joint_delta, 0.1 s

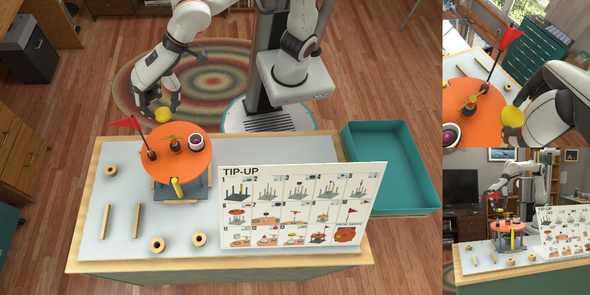R joints 61 9 83 -22 58 9, 401 -565 241, 14 1 -99, 17 -99 2, 27, tips 22 33 176, 22 99 178, 9 64 89, -14 61 79, -31 59 72. Torso joints 386. Camera 920 -484 892, -48 9 -87, 20 98 -1

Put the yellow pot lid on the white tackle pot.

R468479525431514601485t501511498i501490498m500499500r499500500l501499500
